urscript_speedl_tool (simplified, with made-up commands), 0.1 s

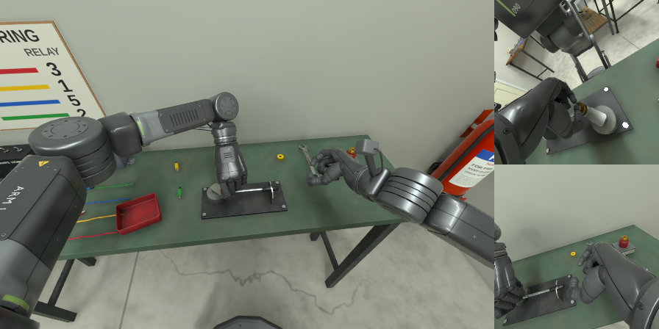R 152 398 360, -71 64 28, 37 0 93, 15, tips 17 26 106, 17 68 108, 6 44 74, -10 40 66, -22 39 60. L -58 479 361, 0 100 -1, -21 1 98, 8, tips 17 -31 107, 18 -63 108, 6 -43 74, -10 -40 66, -22 -39 60. Head 2 45. Camera 1406, 0 72 69, 100 0 0

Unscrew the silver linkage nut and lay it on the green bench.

right: speedl(in_tool([-0.002, 0.002, -0.001, 0.00, 0.00, 0.00]), a=5)
right: rq_move(215)
right: set_thumb([0.000, 0.000, 0.000])
right: set_index([0.000, 0.000, 0.000])
right: set_middle([0.000, 0.000, 0.000])
right: set_ring([0.000, 0.000, 0.000])
right: set_little([0.000, 0.000, 0.000])
left: speedl(in_tool([0.000, 0.000, 0.000, -0.05, -0.03, -0.07]), a=5)
left: rq_move(252)
left: set_thumb([0.009, -0.010, 0.000])
left: set_index([0.010, 0.020, 0.000])
left: set_middle([0.000, 0.000, 0.000])
left: set_ring([0.000, 0.000, 0.000])
left: set_little([0.000, 0.000, 0.000])
set_head([0.00, 0.00])
